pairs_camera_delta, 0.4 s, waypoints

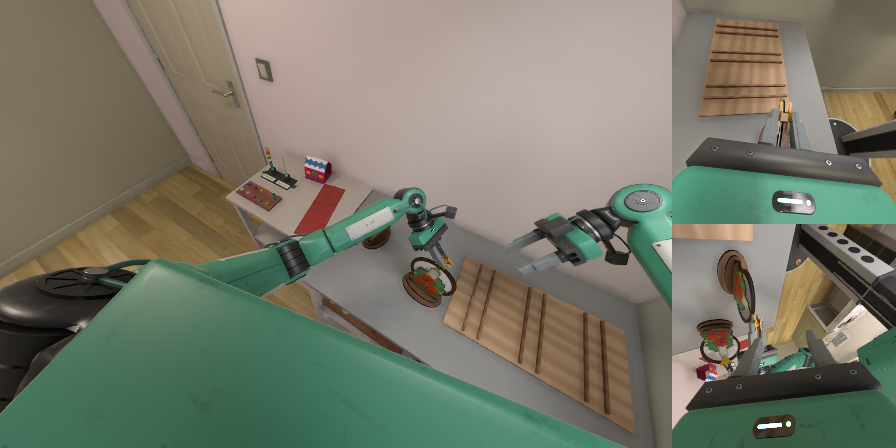R 421 81 523, -67 54 50, -19 53 -83, 63. L 317 107 661, 54 83 16, -72 55 -42, 16. Base. Camera 829, 0 -60 -80

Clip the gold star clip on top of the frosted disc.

R: position x=+0 y=+0 z=+0 rotation rx=+0.1 ry=+0.1 rz=-0.1 | L: position x=+1 y=+2 z=+4 rotation rx=-0.5 ry=+0.1 rz=-0.6 grip=-16 | base forward=+0 left=+0 turn_left=+0.0
